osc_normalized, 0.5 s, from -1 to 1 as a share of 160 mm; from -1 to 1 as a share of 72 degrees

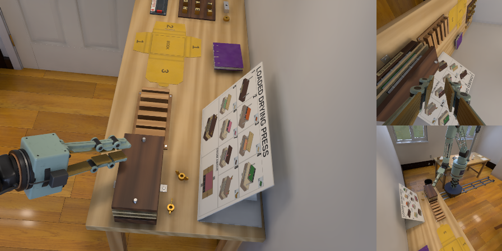R 429 -772 189, 53 -74 -42, 39 -23 89, 31. Base. Camera -70 -893 995, 60 -6 -80, 3 -100 10

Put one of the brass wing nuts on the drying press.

[0.073, -0.398, 0.107, 0.141, 0.232, 0.008, 0.56, 0.000, 0.000, 0.000]
